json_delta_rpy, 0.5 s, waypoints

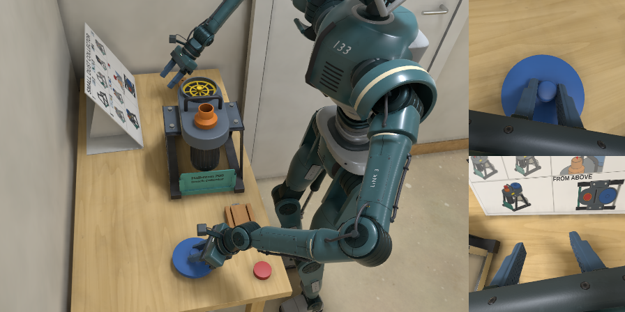R 491 -457 127, 68 18 -72, 25 -97 0, 63. L 498 236 43, 56 -33 -76, -50 -86 1, 26. Base. Camera 598 860 1084, -20 -67 -72, -97 22 6

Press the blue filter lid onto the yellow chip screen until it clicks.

{"right": {"position": {"x": -0.1, "y": -0.1, "z": 0.0}}, "left": {"position": {"x": -7.3, "y": -63.4, "z": 177.8}, "grip": 0.01}, "base": {"forward": 0.0, "left": 0.1, "turn_left": 0.0}}
